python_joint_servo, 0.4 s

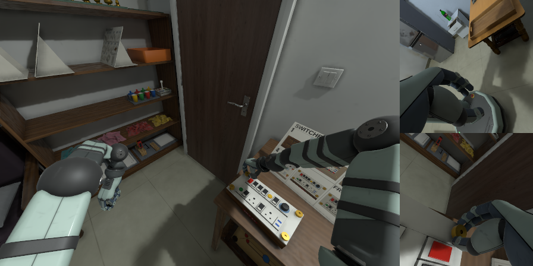R joints 145 39 -11 111 -2 6 -43, 494 -373 845, -1 1 -100, 100 7 -1, 17, tips 11 25 104, 21 55 105, 5 55 105, -8 34 52. L joints 113 -10 -30 60 -73 -81 -150, 494 239 880, 1 0 -100, 88 -48 1, 31, tips 13 -17 104, 19 -61 106, 5 -61 105, -8 -34 55. Torso joints 663. Base. Camera 140 -25 1413, 78 -21 -59, -26 -97 0
right.servo_j([2.523, 0.674, -0.193, 1.946, -0.027, 0.099, -0.746])
right.gripper.move(0.017)
right.move_thumb(0.011, 0.025, 0.104)
right.move_index(0.021, 0.055, 0.105)
right.move_middle(0.005, 0.055, 0.105)
right.move_ring(-0.008, 0.034, 0.052)
left.servo_j([1.972, -0.181, -0.518, 1.041, -1.279, -1.420, -2.613])
left.gripper.move(0.031)
left.move_thumb(0.013, -0.017, 0.104)
left.move_index(0.019, -0.061, 0.106)
left.move_middle(0.005, -0.061, 0.105)
left.move_ring(-0.008, -0.034, 0.055)
torso.move(0.663)
base.move(0.000, 0.000, 0.000)

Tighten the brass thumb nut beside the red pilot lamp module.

right.servo_j([2.391, 0.413, 0.067, 1.987, 0.601, 0.242, 0.370])
right.gripper.move(0.002)
right.move_thumb(0.015, 0.040, 0.099)
right.move_index(0.019, 0.046, 0.103)
right.move_middle(0.005, 0.046, 0.102)
right.move_ring(-0.008, 0.034, 0.050)
left.servo_j([1.974, -0.183, -0.518, 1.043, -1.281, -1.419, -2.612])
left.move_thumb(0.012, -0.017, 0.104)
base.move(0.000, 0.000, -0.001)
